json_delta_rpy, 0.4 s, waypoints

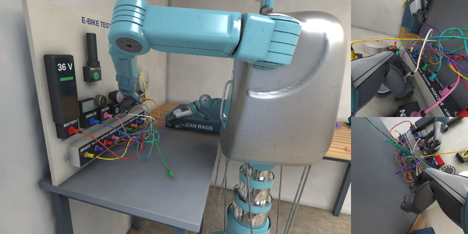R 415 -217 52, 47 -1 -88, 66 67 34, 12, tips 17 28 106, 17 66 108, 6 44 74. L 568 1 172, 50 0 -86, 0 100 0, 0, tips 15 -36 105, 19 -56 109, 7 -45 63. Base. Camera 119 744 429, 27 -92 -30, -96 -29 4

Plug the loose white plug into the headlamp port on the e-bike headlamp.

{"right": {"position": {"x": 0.0, "y": -0.1, "z": 0.0}, "thumb": {"thumb_x": 0.0, "thumb_y": 0.1, "thumb_z": 0.0}, "index": {"index_x": -0.1, "index_y": -0.3, "index_z": -0.1}, "middle": {"middle_x": -0.1, "middle_y": 0.2, "middle_z": 0.3}}, "left": {"position": {"x": -0.9, "y": -0.1, "z": -3.6}, "rotation": {"roll": 0.0, "pitch": 0.1, "yaw": 2.5}, "grip": 0.01, "thumb": {"thumb_x": 6.1, "thumb_y": -22.6, "thumb_z": -14.2}, "index": {"index_x": 4.7, "index_y": 22.6, "index_z": -17.5}, "middle": {"middle_x": 0.0, "middle_y": 0.0, "middle_z": 0.1}}}
